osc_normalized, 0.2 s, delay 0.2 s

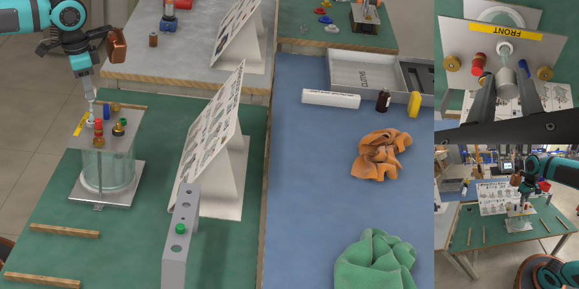R 433 46 1037, 21 1 -98, -5 100 0, 25. Camera 334 -1427 1841, 24 80 -54, 97 -24 7

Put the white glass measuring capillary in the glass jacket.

[0.004, -0.002, -0.123, 0.000, 0.000, 0.000, 0.73]
